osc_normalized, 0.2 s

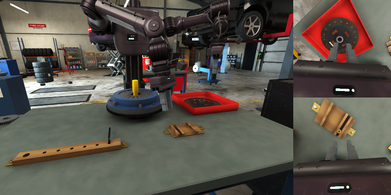R 589 33 940, 16 13 -98, 63 -78 0, 23. L 424 351 1045, 0 0 -100, 77 -63 0, 20. Base. Camera 1068 -154 1135, -93 21 -29, 22 98 -1

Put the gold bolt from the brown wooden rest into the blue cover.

[0.086, 0.124, -0.165, 0.006, -0.010, 0.232, 0.56, 0.001, 0.002, -0.001, 0.000, 0.000, 0.000, 0.64, 0.000, 0.000, 0.000]
